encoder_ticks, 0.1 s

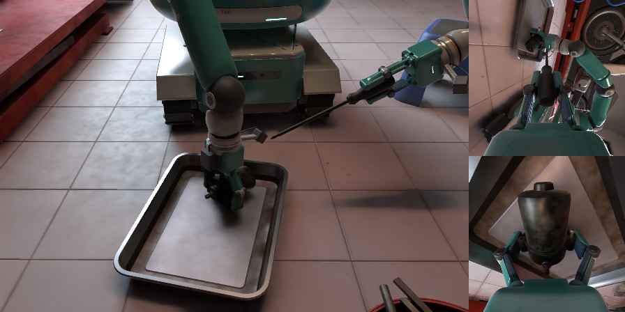R joints -1 97 51 -39 37 89, 577 -96 25, 3 -4 -100, 83 56 0, 85. L joints 30 68 73 45 68 129, 539 201 243, 9 -90 -42, 10 -41 91, 22. Torso joints 18. Camera 1184 -122 566, -81 7 -58, 9 100 0
2036,3153,2626,1600,2471,3065,85,2394,2827,2877,2560,2823,3512,22,18

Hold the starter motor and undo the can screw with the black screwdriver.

2002,3141,2683,1440,2460,3235,75,2393,2827,2857,2547,2838,3493,0,18
